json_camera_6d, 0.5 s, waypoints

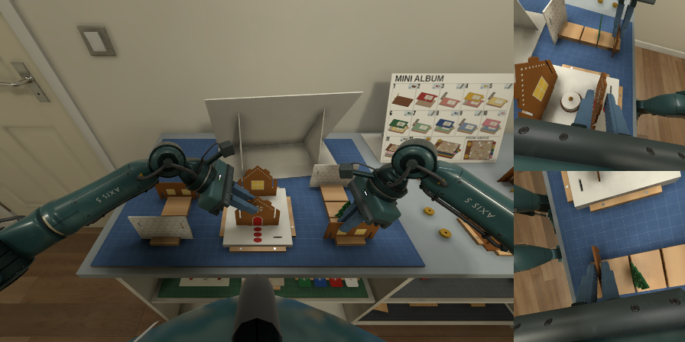R 208 127 497, -34 72 61, 0 -65 76, 8. L -12 78 491, 75 48 45, 0 68 -73, 18. Base. Head 0 43. Camera 501, 0 -73 -68
{"right": {"position": [0.208, 0.127, 0.497], "rotation": [-0.942, -0.254, -0.220, -0.003, -0.649, 0.761], "gripper": 0.008}, "left": {"position": [-0.012, 0.078, 0.491], "rotation": [0.659, -0.550, -0.513, -0.002, 0.681, -0.733], "gripper": 0.018}, "base": [0.000, 0.000, 0.000], "head": [0.000, 0.750]}

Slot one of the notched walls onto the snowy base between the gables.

{"right": {"position": [0.209, 0.127, 0.497], "rotation": [-0.942, -0.254, -0.221, -0.002, -0.650, 0.760], "gripper": 0.000}, "left": {"position": [-0.046, 0.056, 0.470], "rotation": [0.658, -0.551, -0.513, -0.003, 0.680, -0.733], "gripper": 0.018}, "base": [0.000, 0.000, 0.000], "head": [0.002, 0.749]}
